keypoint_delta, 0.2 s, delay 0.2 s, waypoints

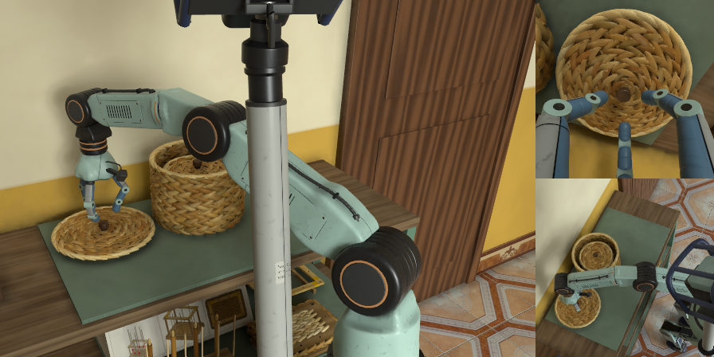R -370 634 1119, 1 100 0, -92 1 -40, 50, tips 0 -33 146, 29 16 147, -29 16 146. Base. Camera 717, 2 43 90, 100 -4 0

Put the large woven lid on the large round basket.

R502513500487500495511499506t500508500i492496499m507497500 B499500500
